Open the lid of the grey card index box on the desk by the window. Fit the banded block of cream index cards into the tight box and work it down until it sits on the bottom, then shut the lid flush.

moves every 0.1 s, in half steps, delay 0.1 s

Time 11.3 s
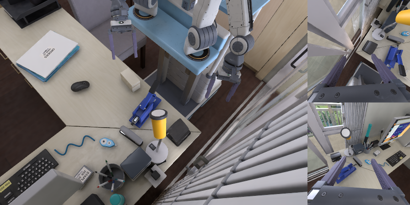C563 R475668381515557419403494478080e492583480 L574688348492593464401496511080e556583423

hold
R500494500 L500494500e500494500
R500480500e500480500 L500480500e500480500
R500462500e500462500 L500462500e500464500
R500448500e501450502 L500448500e500450500
R500446500e499444498 L500446500e501444497
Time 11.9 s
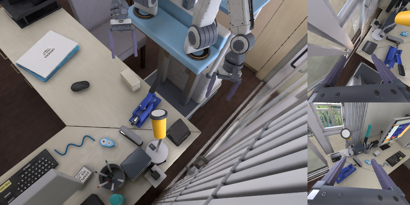C563 R475664381515557419403494478080e493578481 L574684348492593464401496511080e555579424

R500458500e499454498 L500458500e501454497
hold
hold
hold
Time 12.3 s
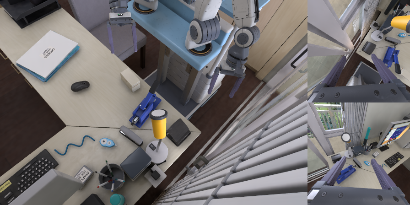C563 R475658381515558420403494478080e492573480 L574678348492593464401496511080e556573423

hold
R459498510500512500500 L471496464493504503460
R417498519500524500500 L440496427487510505460
R384498532500534500500 L414496398481512507460
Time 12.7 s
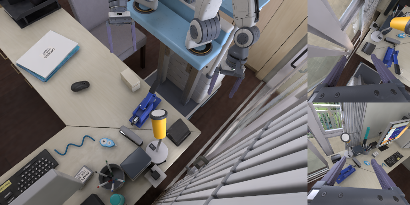C563 R470658382511557419402494483080e492573480 L571677344490592462401495513047e557573421

R371500539500538500500 L403494387479512506460
R371500548500540500500 L400492386476510505462
R373500553500540500500 L396492386476506505500
R376500561500540500500 L393492389476504505500
